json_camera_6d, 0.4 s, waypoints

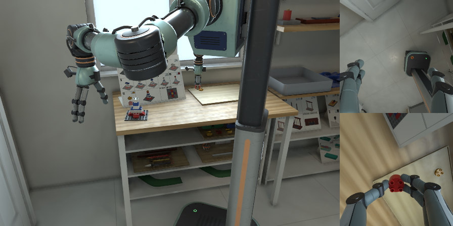R 177 -174 1778, 2 84 55, 11 -55 83, 21, tips 0 -22 144, 12 16 146, -12 17 146. L -255 -15 922, 1 90 43, 37 -40 84, 126, tips 0 75 145, 12 -74 147, -12 -74 147. Base. Camera 717, -1 -90 -43
{"right": {"position": [0.177, -0.174, 1.778], "rotation": [-0.994, -0.042, 0.098, 0.105, -0.546, 0.831], "gripper": 0.021, "thumb": [0.000, -0.022, 0.144], "index": [0.012, 0.016, 0.146], "middle": [-0.012, 0.017, 0.146]}, "left": {"position": [-0.255, -0.015, 0.922], "rotation": [-0.929, -0.150, 0.339, 0.370, -0.403, 0.837], "gripper": 0.126, "thumb": [0.000, 0.075, 0.145], "index": [0.012, -0.074, 0.147], "middle": [-0.012, -0.074, 0.147]}, "base": [0.000, 0.000, 0.000]}

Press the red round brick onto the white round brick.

{"right": {"position": [0.056, -0.155, 1.699], "rotation": [-0.981, -0.138, 0.140, 0.196, -0.664, 0.721], "gripper": 0.007, "thumb": [0.000, 0.010, 0.128], "index": [0.012, -0.009, 0.134], "middle": [-0.012, -0.008, 0.135]}, "left": {"position": [-0.255, -0.014, 0.921], "rotation": [-0.929, -0.151, 0.338, 0.370, -0.403, 0.837], "gripper": 0.126, "thumb": [0.000, 0.075, 0.145], "index": [0.012, -0.074, 0.147], "middle": [-0.012, -0.074, 0.147]}, "base": [0.000, 0.000, 0.000]}
